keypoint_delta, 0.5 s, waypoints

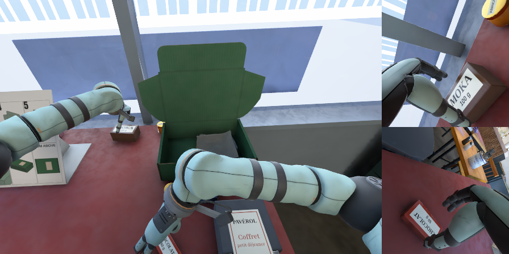R -77 425 141, -10 98 14, -79 1 -61, 60, tips 13 3 105, 18 76 106, 3 75 105. L -288 404 548, -33 94 3, -12 -1 -99, 78, tips 13 7 104, 18 -82 106, 4 -86 105. Base. Head 8 24. Camera 1277, -2 62 78, 100 3 0

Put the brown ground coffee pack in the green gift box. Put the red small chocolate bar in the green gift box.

R500537500502501502495500497t500500500i500500500m500501501 L498543501500502496499500506i500497498m500500500 B500500500
